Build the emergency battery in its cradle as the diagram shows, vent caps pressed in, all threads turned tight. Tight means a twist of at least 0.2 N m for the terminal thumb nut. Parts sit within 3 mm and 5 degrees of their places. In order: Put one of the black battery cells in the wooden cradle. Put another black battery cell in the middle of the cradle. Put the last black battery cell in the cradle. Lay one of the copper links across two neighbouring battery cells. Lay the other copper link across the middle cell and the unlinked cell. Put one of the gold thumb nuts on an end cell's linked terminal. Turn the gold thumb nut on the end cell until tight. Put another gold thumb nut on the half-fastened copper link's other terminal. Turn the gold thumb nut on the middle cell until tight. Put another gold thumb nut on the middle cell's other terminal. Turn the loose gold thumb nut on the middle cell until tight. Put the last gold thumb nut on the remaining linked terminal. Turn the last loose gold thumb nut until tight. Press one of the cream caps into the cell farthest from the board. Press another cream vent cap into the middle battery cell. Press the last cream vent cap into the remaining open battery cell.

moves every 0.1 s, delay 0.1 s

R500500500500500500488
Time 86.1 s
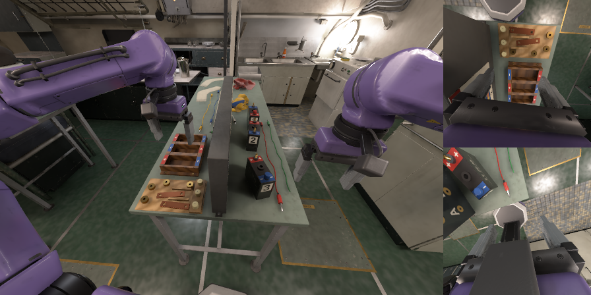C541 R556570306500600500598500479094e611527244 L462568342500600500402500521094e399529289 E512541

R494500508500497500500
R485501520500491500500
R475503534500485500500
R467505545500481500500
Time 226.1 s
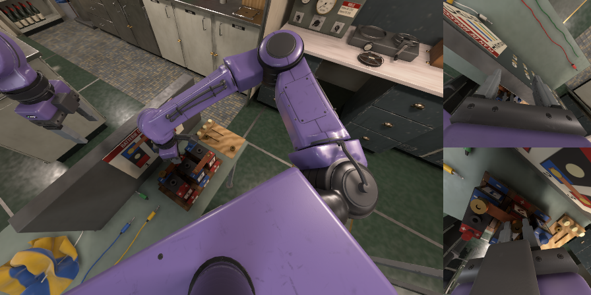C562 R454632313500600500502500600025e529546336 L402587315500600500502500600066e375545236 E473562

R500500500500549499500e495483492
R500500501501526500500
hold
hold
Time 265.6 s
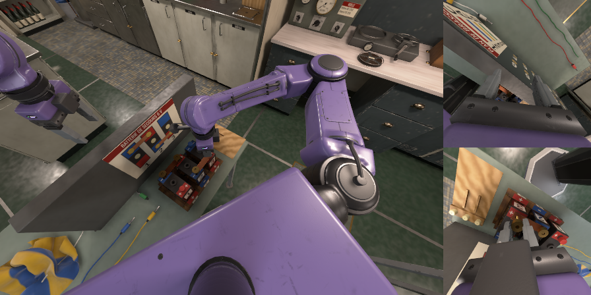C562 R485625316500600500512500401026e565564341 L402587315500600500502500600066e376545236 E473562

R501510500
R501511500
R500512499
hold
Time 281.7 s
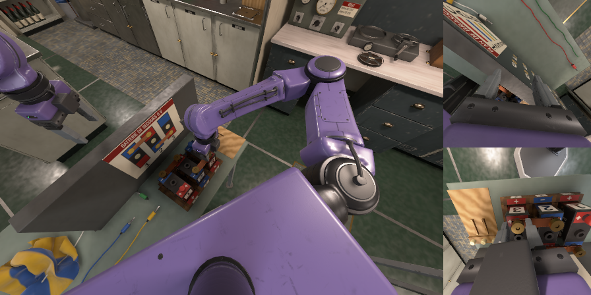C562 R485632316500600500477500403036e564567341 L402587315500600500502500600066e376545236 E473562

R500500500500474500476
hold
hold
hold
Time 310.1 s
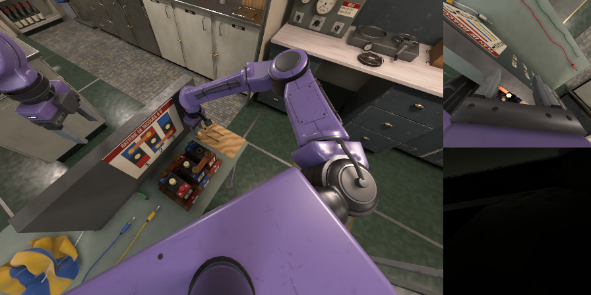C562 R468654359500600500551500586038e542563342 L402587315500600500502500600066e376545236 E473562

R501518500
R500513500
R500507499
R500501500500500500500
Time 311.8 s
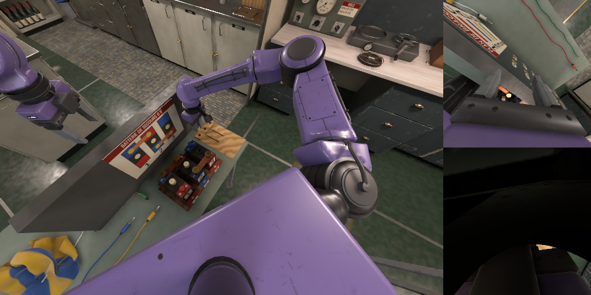C562 R470636353499600501552500585020e547551341 L402587315500600500502500600066e375545236 E473562

R508457453499502499500e516471491
R509463448e512472490
R510469445e510474490
R509480448e506480492
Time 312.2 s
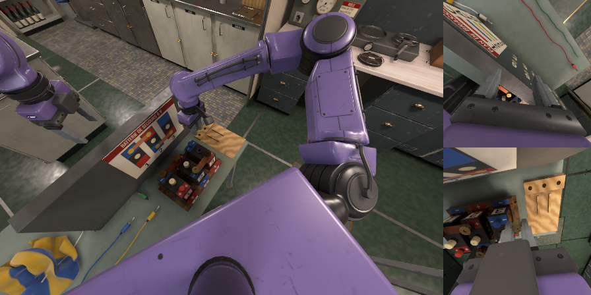C562 R473622336500600501554500584020e552541337 L402587315500600500502500600066e376545236 E473562

R508494455499501500500e502487494
R506511469e497498499
R504522482e494505502
R501522493e494508504
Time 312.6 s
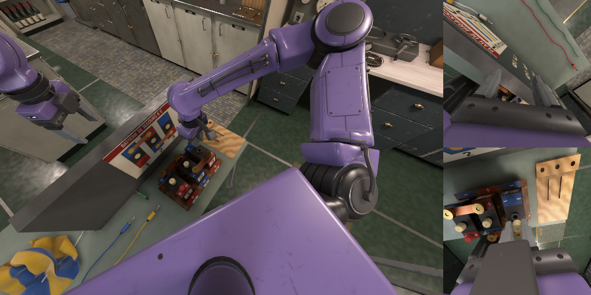C562 R475623324500600500554500584020e552538336 L402587315500600500502500600066e376545236 E473562

R500516497e495507503
R500508499e498504502
Re499502501
hold
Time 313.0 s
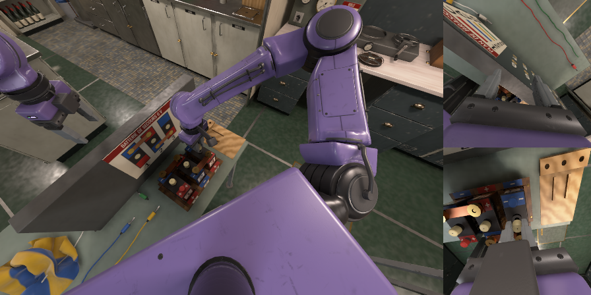C562 R475628323500600500554500584020e551540337 L402587315500600500502500600066e376546236 E473562

hold
hold
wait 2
R500503500
R500506500
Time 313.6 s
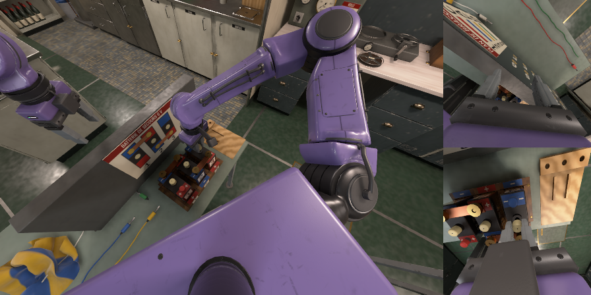C562 R475628323500600500554500584020e551541337 L402587315500600500502500600066e375546236 E473562

R500509501500500499500
R500509501
R500508500
R500507499
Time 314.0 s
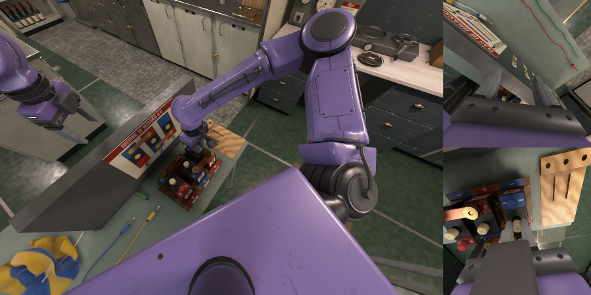C562 R475631323501600500554500584020e550542338 L402587315500600500502500600066e376546236 E473562

R500508499
R500509500
R500510500
R500512501
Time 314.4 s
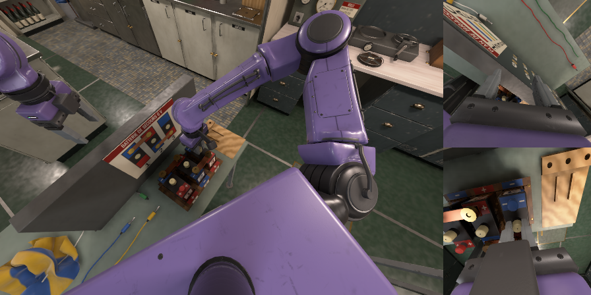C562 R474633323500600500554500584020e549542338 L401587315500600501502499600066e375546236 E473562

R500513501500500500500
hold
hold
hold
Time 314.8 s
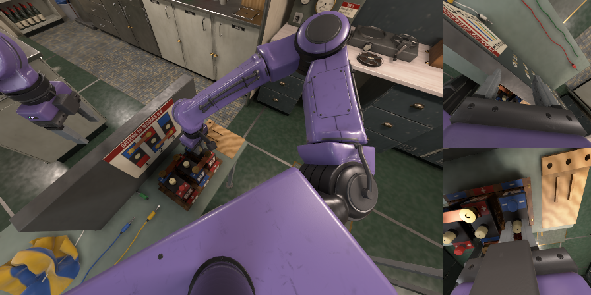C562 R474634323500600501554499584021e548543339 L401587315500600501502499600066e375546236 E473562

hold
hold
R501505500e502506502
R501502500
R500500500
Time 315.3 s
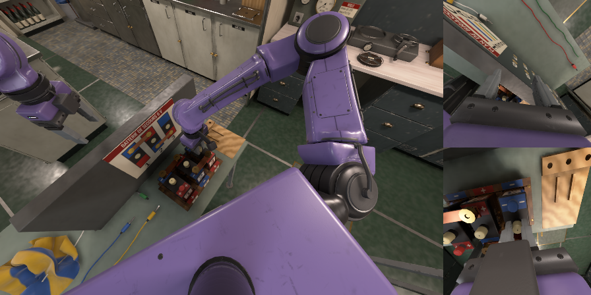C562 R475633323500600501554500584020e549543338 L402587315500600500502500600066e375546236 E473562

R500499500
hold
hold
hold
R500499500500500500514
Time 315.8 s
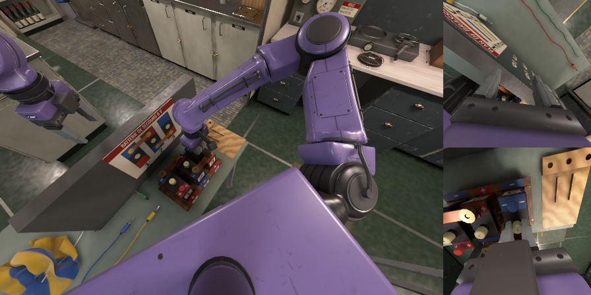C562 R475633323500600500554500584020e549543338 L402587315500600500502500600066e376545236 E473562

hold
hold
hold
R500497500
R500485500
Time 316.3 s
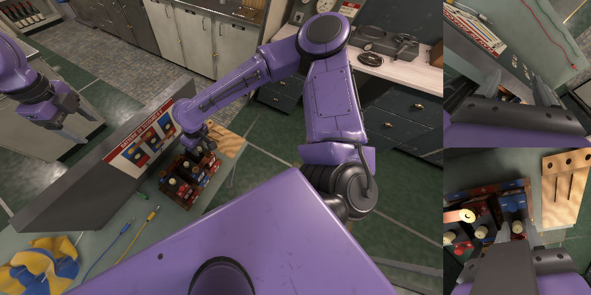C562 R475633323500600500554500584034e549543338 L402587315500600500502500600066e376545236 E473562

R500469500
R500452500e512478490
R500442500500500500540e514476488
R500438500500500500540e515476487
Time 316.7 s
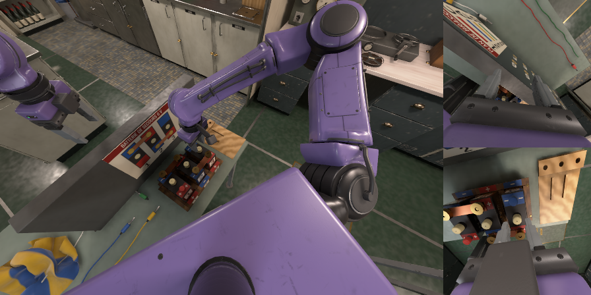C562 R475619323500600500554500584052e553536335 L402587315500600500502500600066e376545236 E473562

R500439500500500500529e512476486
R500447499e508479487
R500459499e505484489
R500476500
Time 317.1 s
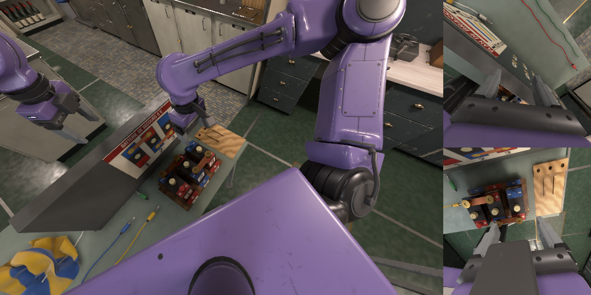C562 R475600323500600501554500584081e557529331 L402587315500600500502500600066e375546236 E473562

hold
hold
R500500500
hold
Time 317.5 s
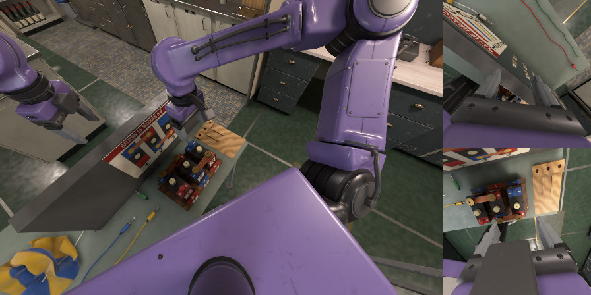C562 R475597323500600500554500584081e557528330 L402587315500600500502500600066e376545236 E473562

hold
hold
hold
hold
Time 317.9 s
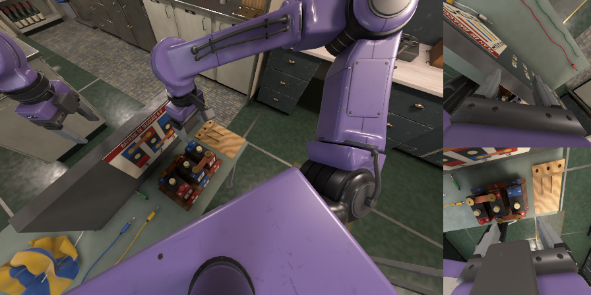C562 R475597323500600500554500584081e557528330 L402587315500600500502500600066e376545236 E473562

hold
hold
hold
hold
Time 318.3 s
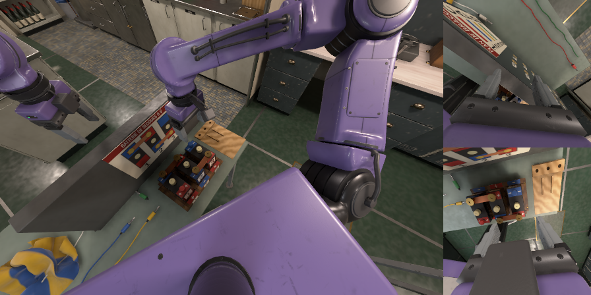C562 R475597323500600500554500584081e557528330 L402587315500600500502500600066e376545236 E473562

done
